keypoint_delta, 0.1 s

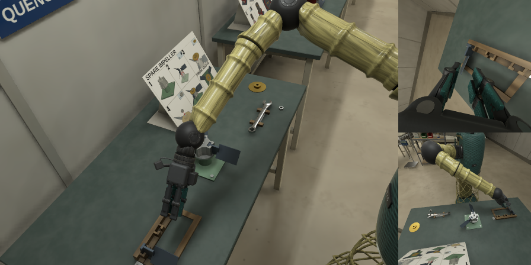R -149 803 500, -29 72 -62, 23 69 69, 29. Camera 949, -6 69 72, 100 8 0

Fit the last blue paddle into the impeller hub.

R500538472483486498489491490
